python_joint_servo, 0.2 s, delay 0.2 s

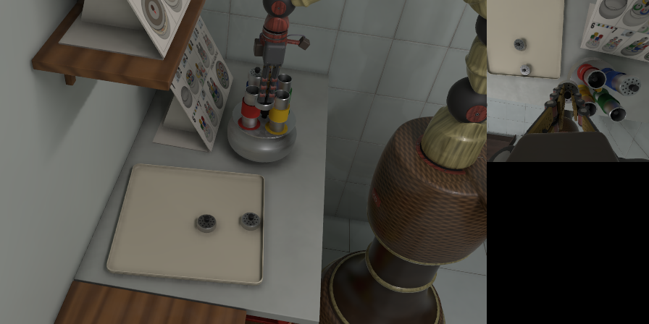R joints 14 4 28 89 1 58 -11, 566 -134 291, 0 1 -100, -7 -100 -1, 13. Torso joints 251. Camera 883 1023 1168, -17 -70 -69, -98 15 9
arm.servo_j([0.252, 0.074, 0.496, 1.548, 0.010, 1.019, -0.190])
arm.gripper.move(0.013)
torso.move(0.251)

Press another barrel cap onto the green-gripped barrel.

arm.servo_j([0.417, 0.012, 0.490, 1.596, -0.002, 1.043, -0.332])
arm.gripper.move(0.000)
